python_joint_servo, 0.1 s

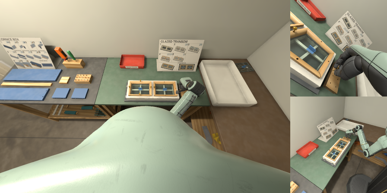R joints 43 13 111 21 -88 -39, 537 -310 123, 7 -15 -99, 100 0 7, 2, tips 19 45 148, 31 65 150, 8 67 150, -13 50 69. Torso joints 693. Base. Head 0 62. Camera 94 0 814, 47 0 -88, 0 -100 0
arm.servo_j([0.748, 0.235, 1.943, 0.369, -1.534, -0.688])
arm.gripper.move(0.002)
arm.move_thumb(0.019, 0.045, 0.148)
arm.move_index(0.031, 0.065, 0.150)
arm.move_middle(0.008, 0.067, 0.150)
arm.move_ring(-0.013, 0.050, 0.069)
torso.move(0.693)
base.move(0.000, 0.000, 0.000)
head.move(0.001, 1.081)

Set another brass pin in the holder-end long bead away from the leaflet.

arm.servo_j([0.666, 0.160, 2.079, 0.336, -1.593, -0.583])
arm.gripper.move(0.000)
arm.move_thumb(0.020, 0.051, 0.146)
arm.move_index(0.030, 0.063, 0.149)
arm.move_middle(0.008, 0.065, 0.148)
